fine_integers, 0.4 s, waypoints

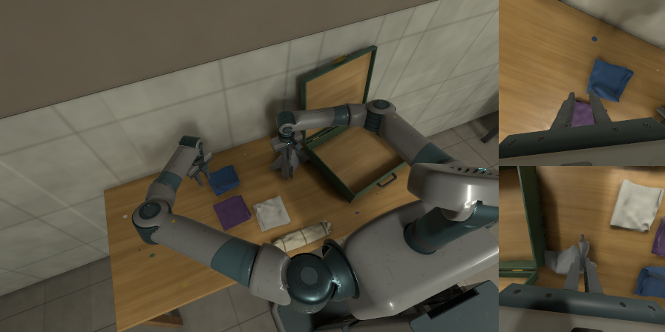R 619 -8 145, 0 -9 -100, 1 100 -9, 11. L 663 383 137, 0 0 -100, 49 -87 0, 34. Base. Camera 24 374 1168, 51 -17 -84, -37 -93 -4
61917,-754,14463,-217,-31346,1483,1106,66343,38316,13747,30336,8028,-62,3383,0,0,0

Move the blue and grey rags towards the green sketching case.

62051,9101,4820,-217,-31290,2786,784,66336,38305,13751,30332,8028,-66,3383,4,7,1
